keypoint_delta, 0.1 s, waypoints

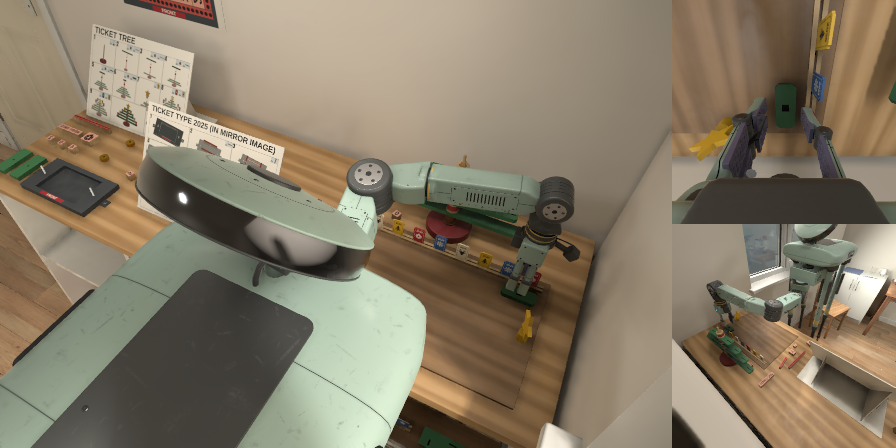R 421 908 685, 0 100 0, 49 0 87, 44. Base. Camera 986, 0 73 69, 100 0 0

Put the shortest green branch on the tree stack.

R499517500 B500500500
